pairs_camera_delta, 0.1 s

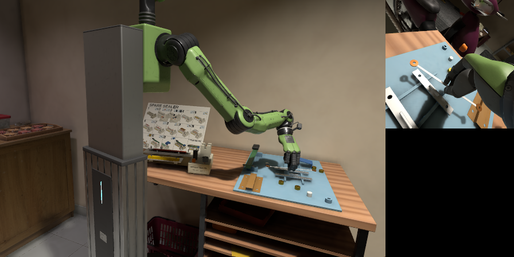R 421 167 1023, -3 97 23, 2 23 -97, 2, tips 15 39 125, 24 57 125, 7 55 125, -10 40 63. Base. Camera 1235, 4 -98 -20

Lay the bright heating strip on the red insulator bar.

position x=-10 y=-7 z=+11 rotation rx=+1.5 ry=-7.8 rz=-1.5 grip=-2 thumb thumb_x=+0 thumb_y=+4 thumb_z=-1 index index_x=+0 index_y=-1 index_z=+0 middle middle_x=+0 middle_y=-2 middle_z=-1 ring ring_x=+0 ring_y=+0 ring_z=+0 | base forward=+0 left=+0 turn_left=+0.0
